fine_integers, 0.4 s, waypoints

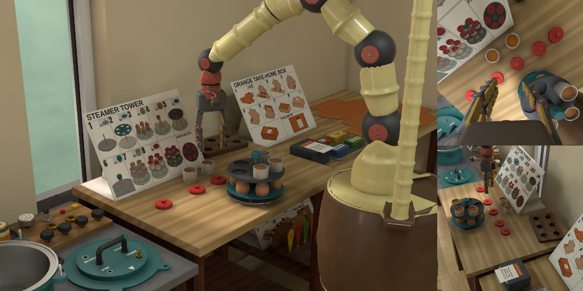R 577 -127 160, -1 1 -100, -89 -47 1, 61. Base. Camera 76 1824 928, 22 -91 -36, -97 -24 0
57689,-12691,15987,26874,-16237,-213,6117,0,0,0

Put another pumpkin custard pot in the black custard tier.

66476,-16472,7422,27888,-14584,-16,6118,1,-14,1
